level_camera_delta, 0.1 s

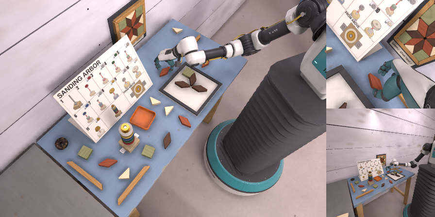R 37 1009 795, 0 100 0, -94 0 33, 47, tips 15 16 125, 24 78 125, 6 78 125, -10 40 66, -21 39 60. Base. Camera 1051, 2 88 48, 100 -3 0

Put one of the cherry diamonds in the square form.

R501515500500500500492t500505500i500497500m500497500r500500500l500500499 B500500500
